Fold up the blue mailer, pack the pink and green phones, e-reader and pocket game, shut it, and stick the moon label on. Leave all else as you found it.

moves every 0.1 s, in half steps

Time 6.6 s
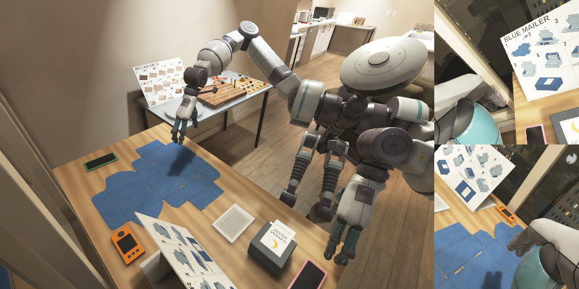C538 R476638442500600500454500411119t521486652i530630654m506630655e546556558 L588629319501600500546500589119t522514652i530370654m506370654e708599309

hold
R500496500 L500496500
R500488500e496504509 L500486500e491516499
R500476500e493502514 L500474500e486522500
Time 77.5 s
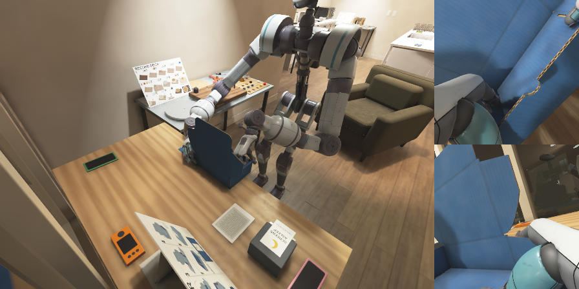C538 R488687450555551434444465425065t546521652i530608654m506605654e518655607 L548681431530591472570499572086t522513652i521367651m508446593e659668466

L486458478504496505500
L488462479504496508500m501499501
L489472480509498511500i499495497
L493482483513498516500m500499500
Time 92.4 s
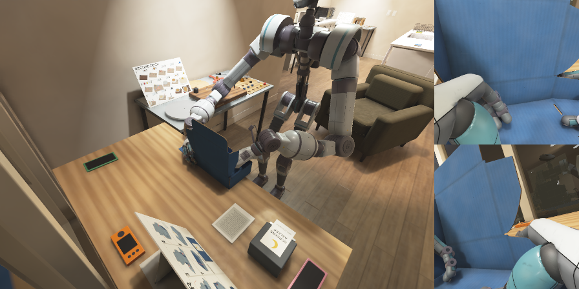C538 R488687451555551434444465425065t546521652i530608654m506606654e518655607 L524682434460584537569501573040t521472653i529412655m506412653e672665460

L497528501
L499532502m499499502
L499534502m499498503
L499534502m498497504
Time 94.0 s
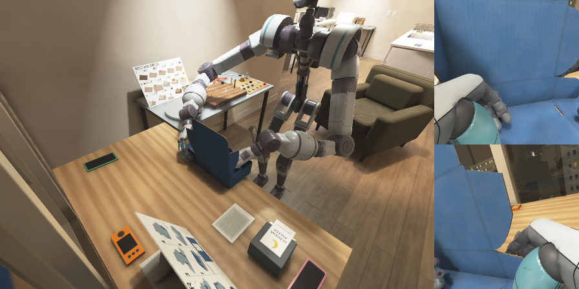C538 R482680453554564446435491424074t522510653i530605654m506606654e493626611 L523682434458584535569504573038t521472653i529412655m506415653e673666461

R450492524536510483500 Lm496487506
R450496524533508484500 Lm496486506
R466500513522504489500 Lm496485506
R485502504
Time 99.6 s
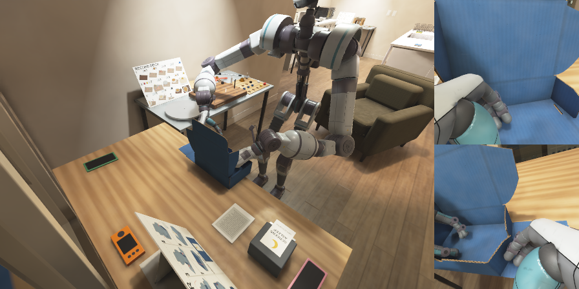C538 R507675481563568463432526432075t521510653i530605654m506605654e497623633 L524682434459584534568504573040t521472653i529412655m506412654e673666461

R525496449 Lm496475506
R535504456e503522463
R542506464
R548504470i500500501
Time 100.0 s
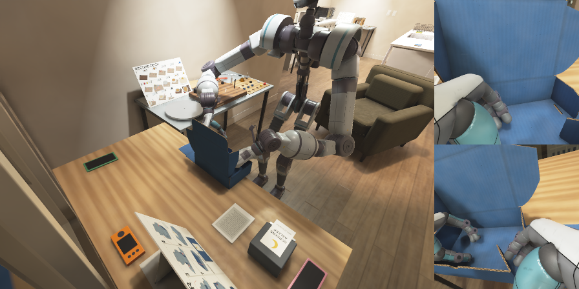C538 R514674472563568463431526432076t521510653i530606654m506605654e498628625 L524682434459584535568504573040t521472653i529412655m506412654e673665461

R551506482
R546504490
R525504495
Ri500499499
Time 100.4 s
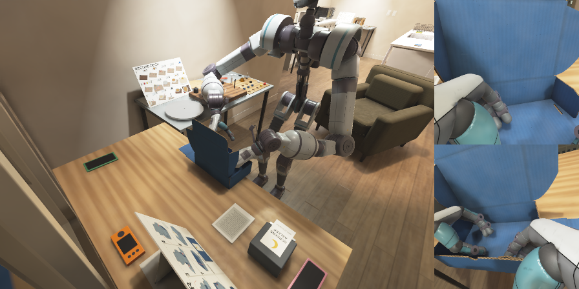C538 R523674470562569462431526432077t521510653i530606655m506608654e500632623 L524682434459584535568504573040t521472653i529412655m506412654e673665461

hold
hold
R471504500t500497500i500503500m500501500
R441500508t500493500i500508500m500505500
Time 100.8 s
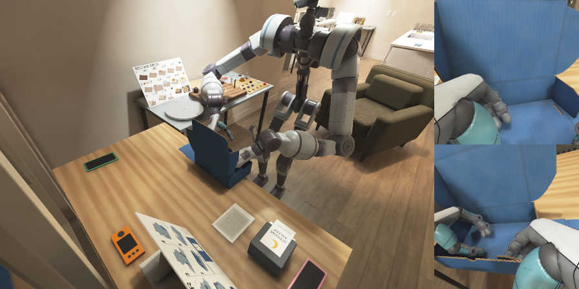C538 R522674470562569463431526432077t521509653i530607654m506608654e500632623 L524682434459584535568504573040t521472653i529412655m506412654e673665461

R421492526t500490500i500511500m500510500 Lm495475505
R422486543t500489500i500511500m500511500
R427480556497500501500t500489500i500510500m500511500e482440561
R433476565494500501500t500489499i500506501m500510500
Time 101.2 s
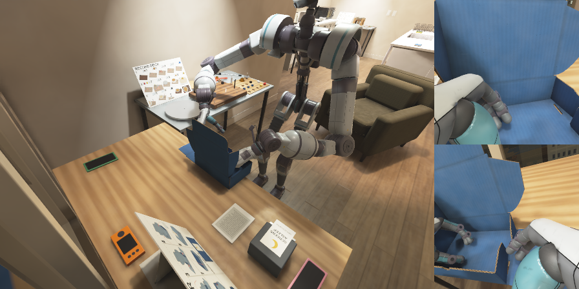C538 R505670481562568462431524432108t521494653i530623655m506622655e496622632 L524682434459584535568504573040t521472653i529412655m506412654e673665461

R437474570492500502500t501490498i500507499m500510500
R440478573490500500500i500506499
R443494575490502500500
R447510577488502499500t500499500
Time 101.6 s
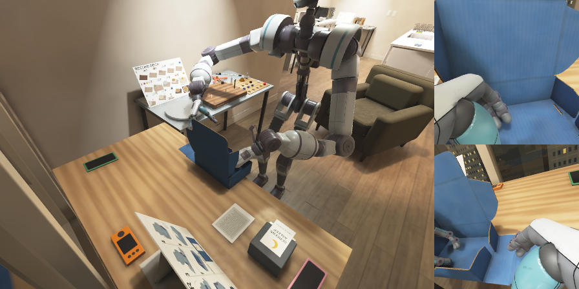C538 R494665497561566456430518431119t522486652i530630653m506630655e496608649 L524682434458584535568504573040t521472653i529412655m506411654e673665461

R457534577488500499500
R460552575488500499500
R467564569490502498500
R470562564491502499500 Lm496476506
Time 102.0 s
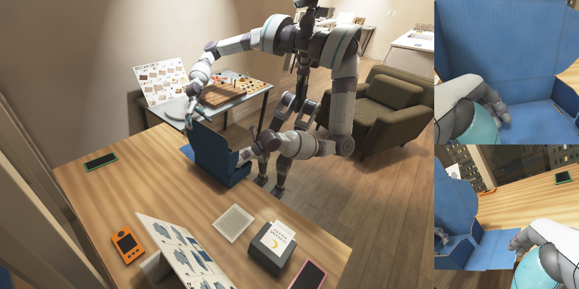C538 R487673512560563451430512430119t521486652i530630653m506630654e501601661 L524682434458584535568504573040t521472653i529412655m506411654e673665461

R480542540
R491520513498500499500
hold
Lm496477506
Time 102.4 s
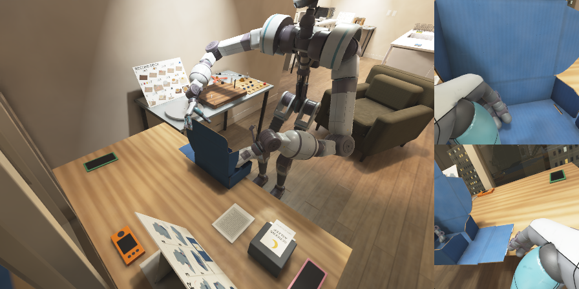C538 R485678517560561449429510430119t521486652i530630653m506630654e504602664 L524682434459584535568504573040t521472653i529412655m506412654e673665461

hold
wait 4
Rm500499500
Ri498500500m500485501
Ri495500500m501447484
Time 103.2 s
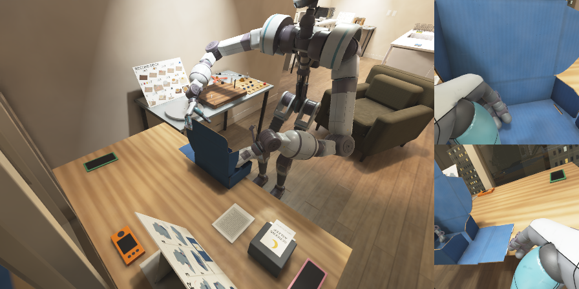C538 R485678517560561449429511430118t521486652i529630653m506619655e504602664 L524682434459584535568504573040t521472653i529412655m506412654e673665461

Ri493499500m502431455 Lm496477506
Ri494499500m502448446
Rm502479461
R496504495 Lm496478506
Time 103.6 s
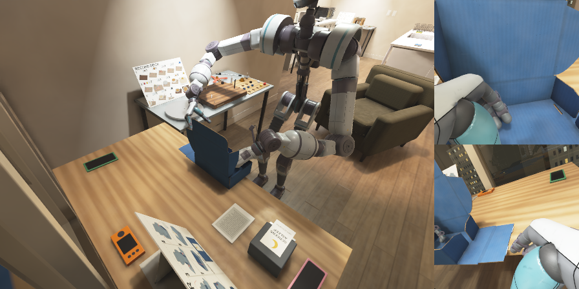C538 R485678517560561449429511430085t521486652i522629653m508555599e504602664 L524682434459584535568504573040t521472653i529412655m506412654e673665461

Rm501498492
Rm500500495
hold
Rm500500499
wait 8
Lm496478506
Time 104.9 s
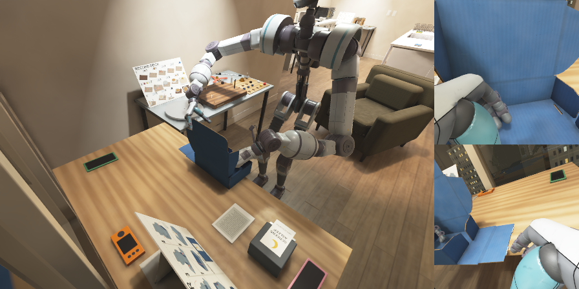C538 R485678517560561449429510430085t521486652i522629653m509554593e504602664 L524682434459584535568504573040t521472653i529412655m506412654e673665461

R499520494
R503554492e508534488
R513576485e511550481
R525566471e506546477 Lm496479506
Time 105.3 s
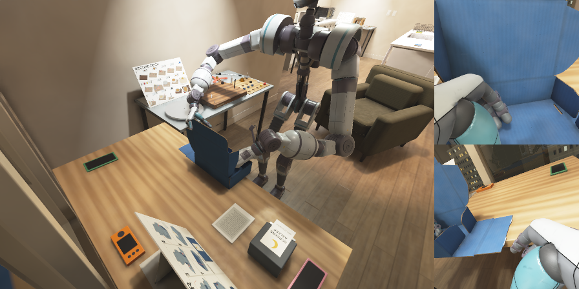C538 R487688516560561449430511430085t521486652i522629653m509554593e505609661 L524682434459584535568504573040t521472653i529412655m506412654e673665461

R533536462e496526478
R532502461e485500483
R524472468e481478489 L497538498
R514454476499500502500e482466497
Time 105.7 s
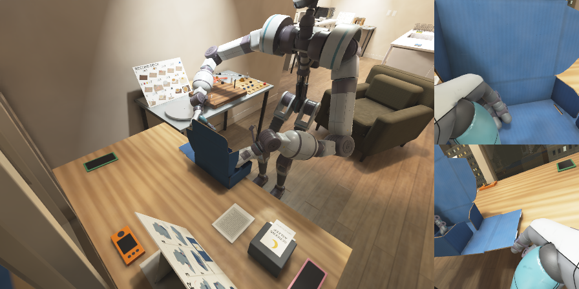C538 R493686509560561448429510430085t522486652i520630652m509554593e503610658 L524682434459584535568504573040t521472653i529412655m506413654e673666461

R514450476498500503500
R523458463497498505500
R527466451495498507500i502500500 Lm496478506
R527474441496498509500
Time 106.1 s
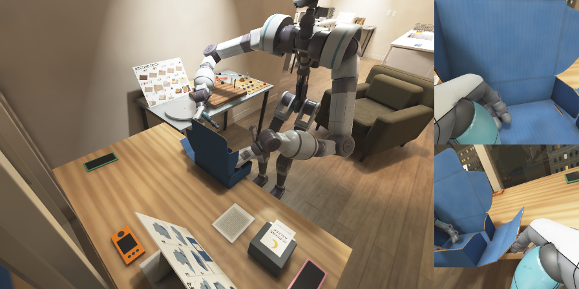C538 R498678503557562447429506430085t522486652i521629653m509554593e500607656 L524682434459584535568504573040t521472653i529412655m506413654e673665461

R522478437496498512500
R518474439497500518500
R514464444498500523500 Lm496477506
R513456450502500526500
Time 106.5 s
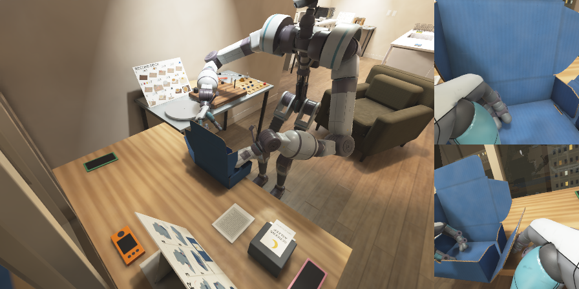C538 R502670490548569446429494430085t522486652i522629653m509554593e503617651 L524682434459584535568504573040t521472653i529412655m506412654e673665461

R511450452504502522500
R514450451507502517500
R518456449511502515500
R523462445514502515500i501500500
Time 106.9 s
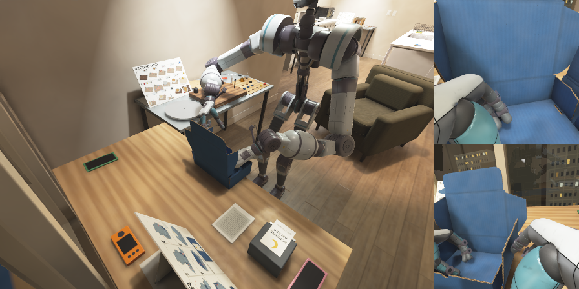C538 R506660481538578450429489430085t522486652i522629653m509554593e504626643 L524682434459584535568504573040t521472653i529412655m506412654e673665461

R530472443515502513500i501498500
R532482440514500512500i500497501
R527494436514500512500i500496501
R515508433514500512500i500496501 Lm497477506
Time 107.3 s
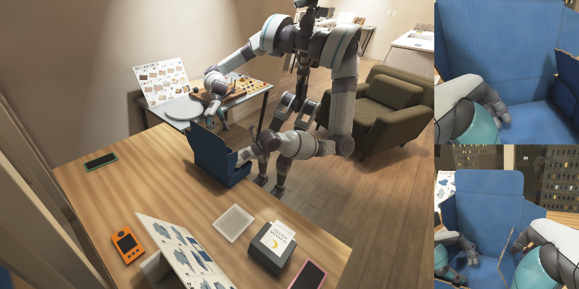C538 R512656469530585457429490430083t522486652i521625654m509554593e503634626 L524682434459584535568504573040t521472653i529412655m506412654e673665461

R511522435514502512500i501496501e497530413
R519540445514502515500i501496501
R525554457516500516500i501496501
R522562469519500518500i501497501 Lm496476506
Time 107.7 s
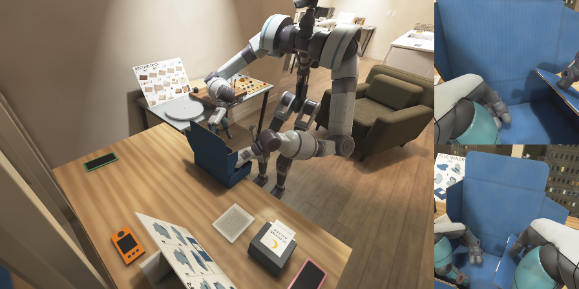C538 R516664460520592466429489430081t522486652i522620655m509554593e504641610 L524682434459584535568504573040t521472653i529412655m506412654e673666461

R515566479524502521500i501497501
R506566487527504524500i501496501
R499558494530502523500e502506445
R494546501533502523500e494496445
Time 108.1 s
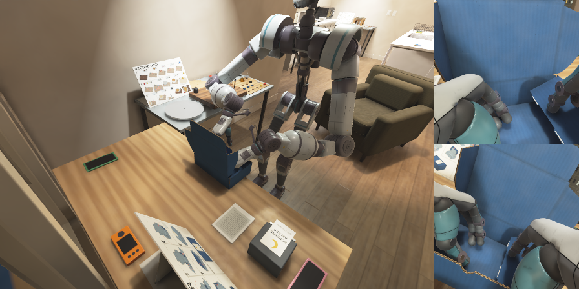C538 R516675459503599483429490430080t522486652i523618655m509554593e506645599 L524682434459584535568504573040t521472653i529412655m506412654e673666461

R491536503534502521500i500497501
R492532502535502519500
R493528500536502518500i499496501
R496522499536502518500
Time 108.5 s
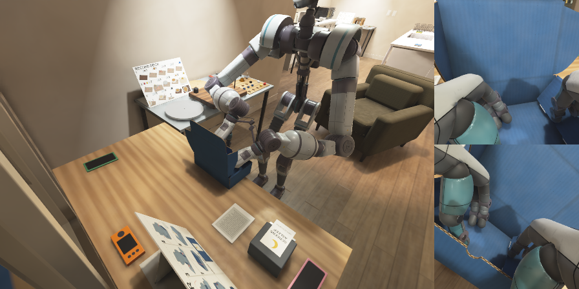C538 R515680461488599507430497429079t522486652i523617656m509554593e506644587 L524682434459584535568504573040t521472653i529412655m506412654e673666461

R495520497534502518500i499498500
R490522490530502520500e500488437 Lm495476506
R484520489524502519500i499500500
R482516495515500513500i499501500
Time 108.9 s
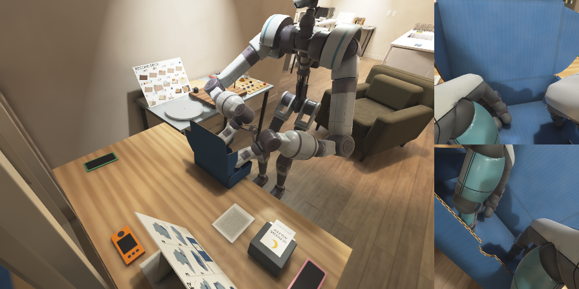C538 R513683461475593525429500430078t522486652i523616656m509554593e506642575 L524682434459584535568504573040t521472653i529412655m506412654e673666461

R479512505512500508500i499502499
R476510513508500506500i499503499
R474510513505502503500i498503499
R474512513i496503499
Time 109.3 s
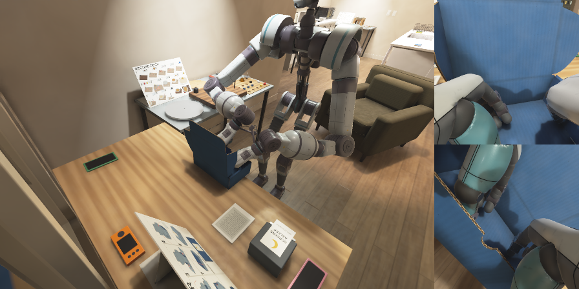C538 R510683463470591528431499428080t522486652i526620656m509554593e505641574 L523682434458584535569504572041t521472653i529412655m506409655e673666461

R474512513
R475510515 Lm495481505
R478510511i494498500
R481510506i494497500 Lm494483505
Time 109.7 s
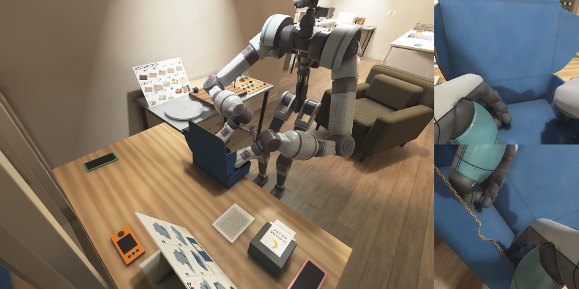C538 R509683465470591527432499427081t522486652i526622655m509554593e504640577 L523682434458584535569504572042t521472653i529412655m506408655e673666461

Ri493496500 Lm494483504
Lm494484504
Ri492496500 Lm494485504
Ri492496500
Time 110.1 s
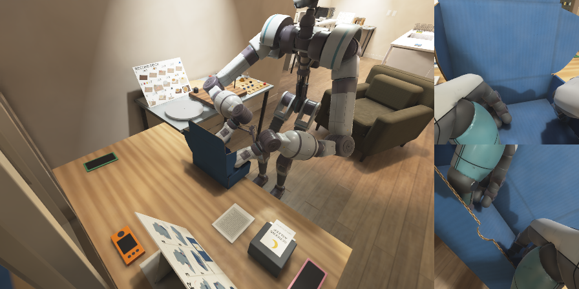C538 R508683465470591528431500427081t522486652i524621655m509554593e504640577 L523682434458584535569504572042t521472653i529412655m506408655e673666461

Ri492496500 Lm494486504
Ri492496499 Lm494487504
hold
Ri496499499 Lm494487504
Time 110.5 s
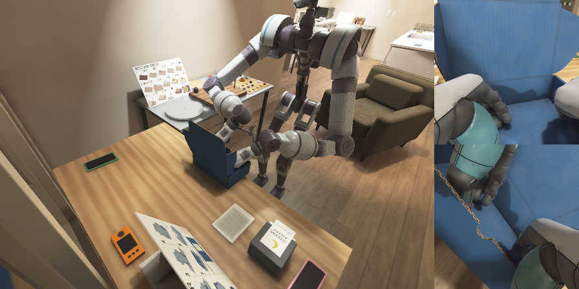C538 R508684465470591528431500428081t522486652i521620655m509554593e504640577 L523682434458584535569504572041t521472653i529412655m506409655e673666461

Ri496500499 Lm494488504
Ri496499500
Lm495489504
Ri497497500
Lm495490504
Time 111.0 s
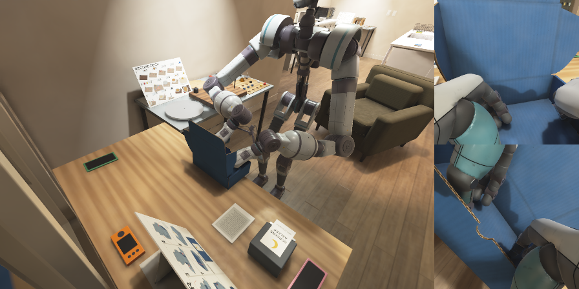C538 R508684465471591529431500428081t522486652i521620655m509554593e504640577 L523682434458584535569505572041t521472653i529412655m506409655e673666461

hold
Ri497497500 Lm495490504
Lm495491504
Ri498496501
hold
Ri498495501 Lm495491504
Lm495492504
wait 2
Lm495492503
Rm500501500
Ri498496500 Lm495493503
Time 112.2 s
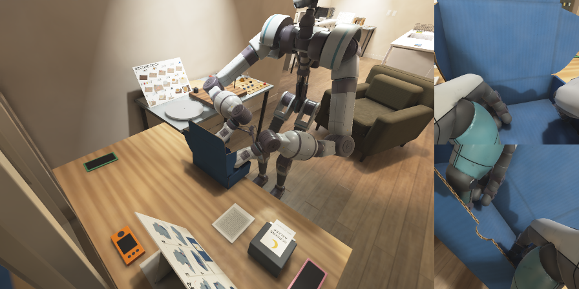C538 R508684465470591528431500428081t522486652i522620655m509555593e504640577 L523682434458584535569505572041t521472653i529412655m506410654e673666461

hold
Ri498497500
Ri498496501
R490506500 Lm496494504
R487506498m499500500
R484506499
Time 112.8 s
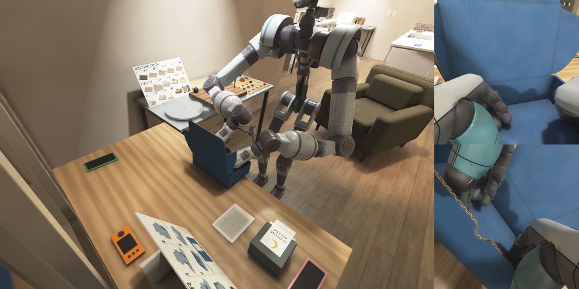C538 R507683465470591528431500428079t522486652i523617656m508555593e504640577 L523682434458584535569505572041t521472653i529412655m506410655e673666461

R482506497501504498500
Ri497500499 Lm496495503
R486508503501504498500i496502499
Ri496504499m501499500
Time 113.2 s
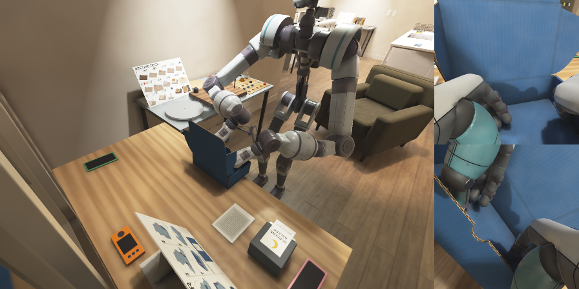C538 R506683465470591528431500427078t522486652i523615656m508555593e503640577 L523682434458584535569505572041t521472653i529412655m506410655e673666461

Ri496504499 Lm496496503
R487508501i496505498
Ri496505498
Ri495506498
Ri495507498 Lm496496503
hold
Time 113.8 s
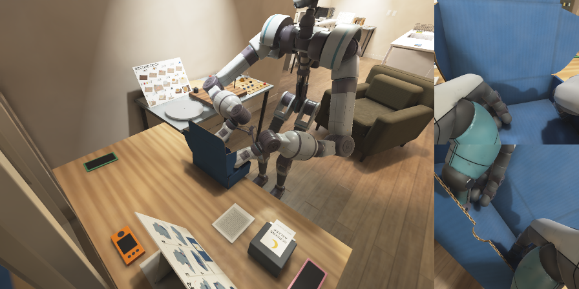C538 R507684465470591528432500427079t522486652i522618656m508554593e503640577 L523682434458584535569505572041t521472653i529412655m506411655e673666461

Lm496497503
Ri495506497
hold
Ri495507497
Ri495505498m500501500 Lm496497503
Ri495503499
Ri495502499
hold
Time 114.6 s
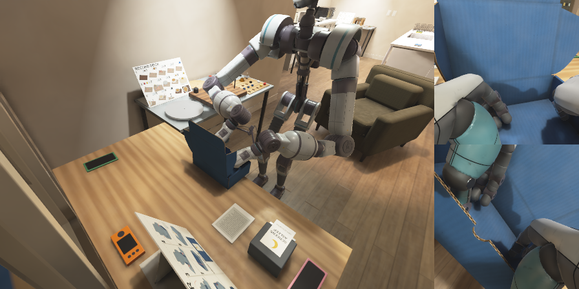C538 R506684465470591528432500427080t522486652i522619655m508555593e503640577 L523682434458584535569505572040t521472653i529412655m506411655e673666461

hold
Ri495501499 Lm496498503
hold
Ri496500500
hold
Ri496499500 Lm496498502
hold
Ri496500499m501500501
hold
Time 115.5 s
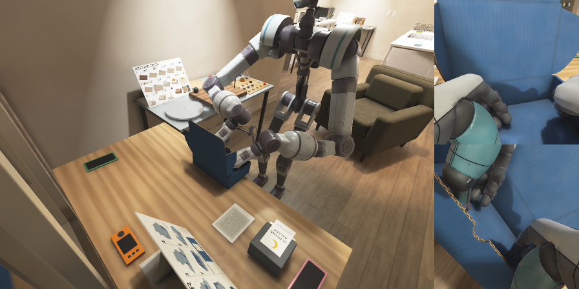C538 R506684465470591528432500427080t522486652i522619655m509554593e503640577 L523682434458584535569505572040t521472653i529412655m506411654e673666461

Ri496501499
Rm500500501
hold
Ri496500500
R487492501498506499500 Lm497498503
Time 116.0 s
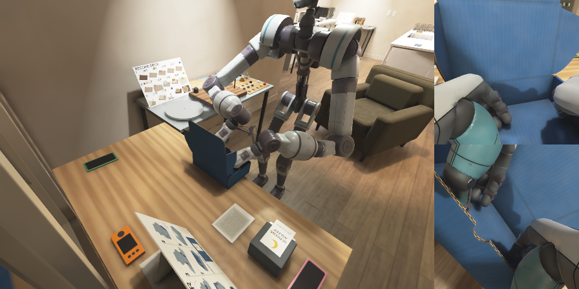C538 R507684465470591528432500427080t522486652i522619656m509554594e503640577 L523682434458584535569505572040t521472653i529412655m506411654e673666461

R487476498497506498500e492490497
R487462494497506498500e490484493
R487458494498506496500i497501499m500501500e490486493 Lm496498503
R487466494493506493500i497502498
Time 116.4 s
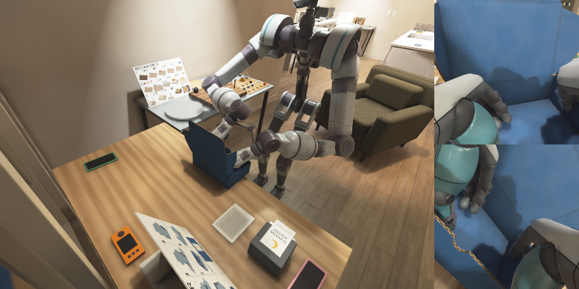C538 R506676464473592527431501427080t522486652i522618656m509555594e502637576 L522682434458584535569505572040t521472653i529412655m506412654e673665461

R488478496488506489500i497503498m500500499
R487488498484504484500i497504498
R486496500481502482500i497502499
R486502500479504481500i497501500
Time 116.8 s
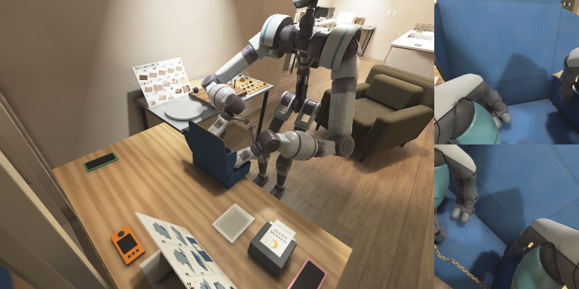C538 R505674463484597516431500428080t522486652i521619654m509554593e501638582 L522682434458584535569505572040t521472653i529412655m506412654e673665461

R486504500481504482500i498499501
R488512499487502486500i498500500
R491520499i498501499
R494524498
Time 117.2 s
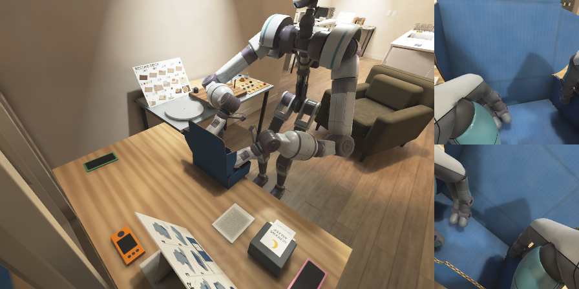C538 R504675463491599509431500428080t522486652i521619655m509554593e501639588 L523682434458584535569505572040t521472653i529412655m506411654e673665461

R494524498i499502499e501502506
R494522498i499501500
R496522499i499500500
R496522499
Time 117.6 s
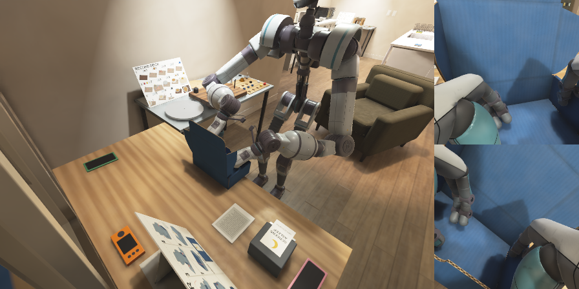C538 R504677462490599508431498428080t522486652i521619655m509554593e502639588 L523682434458584535569505572041t521472653i529412655m506411655e673665461

R496522499i500499500m499500500 L506540499
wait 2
Rm500500501
Ri499499500 Lm496500502
R498518499i499498501
